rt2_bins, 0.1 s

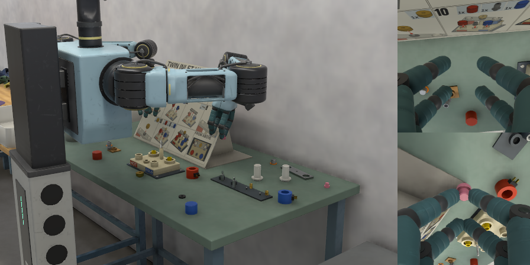R 444 -17 901, -14 18 -97, -80 -60 0, 6, tips 19 -11 131, 19 12 131, -19 5 131, -19 -6 131. L 362 321 907, 0 0 -100, 0 -100 0, 26, tips 19 21 131, 19 -21 131, -19 -21 131, -19 21 131. Base. Camera -436 -1393 1354, 49 83 -27, 86 -51 -1

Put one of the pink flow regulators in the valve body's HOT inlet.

0 113 138 128 128 128 132 255 128 128 128 128 128 128 128 128 128 128 128 128 128 128 128 128 128 128 196 128 128 128 128 128 128 128 128 128 128 128 128 128 128 128
